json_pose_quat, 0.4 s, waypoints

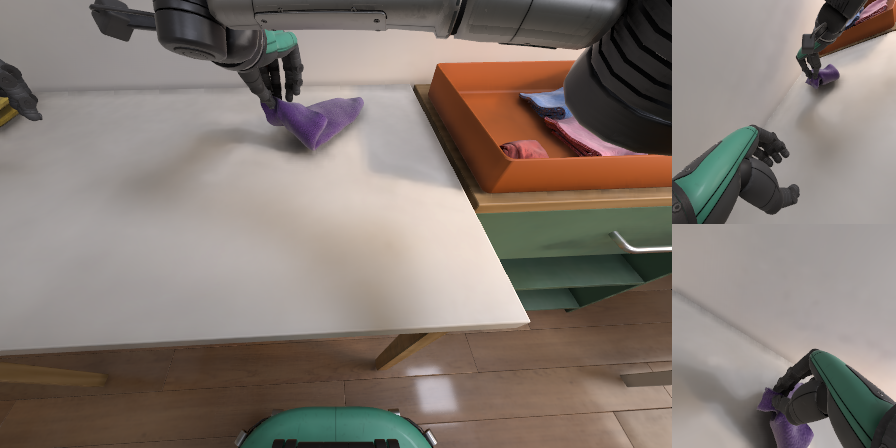R 660 107 890, 33 -5 -94, 94 -12 33, 0, tips 17 37 124, 22 53 126, 9 51 127, -13 48 121, -27 49 109. L 516 404 927, 12 -9 -99, -84 52 -15, 40, tips 15 -20 124, 21 -74 125, 4 -74 125, -13 -75 122, -28 -77 109. Base. Head 0 32. Camera 245 0 1087, 59 0 -80, 0 -100 0
{"right": {"position": [0.660, 0.107, 0.890], "rotation": [0.129, 0.740, 0.651, 0.107], "gripper": 0.000, "thumb": [0.017, 0.037, 0.124], "index": [0.022, 0.053, 0.126], "middle": [0.009, 0.051, 0.127], "ring": [-0.013, 0.048, 0.121], "little": [-0.027, 0.049, 0.109]}, "left": {"position": [0.516, 0.404, 0.927], "rotation": [0.032, -0.483, 0.873, -0.067], "gripper": 0.040, "thumb": [0.015, -0.020, 0.124], "index": [0.021, -0.074, 0.125], "middle": [0.004, -0.074, 0.125], "ring": [-0.013, -0.075, 0.122], "little": [-0.028, -0.077, 0.109]}, "base": [0.000, 0.000, 0.000], "head": [-0.001, 0.559]}

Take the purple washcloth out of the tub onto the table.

{"right": {"position": [0.560, 0.141, 0.850], "rotation": [0.085, 0.736, 0.667, 0.074], "thumb": [0.020, 0.071, 0.107], "index": [0.019, 0.032, 0.116], "middle": [0.005, 0.038, 0.120]}, "left": {"position": [0.516, 0.403, 0.927], "thumb": [0.015, -0.019, 0.124], "index": [0.021, -0.075, 0.125], "middle": [0.005, -0.074, 0.125], "ring": [-0.013, -0.076, 0.122]}}
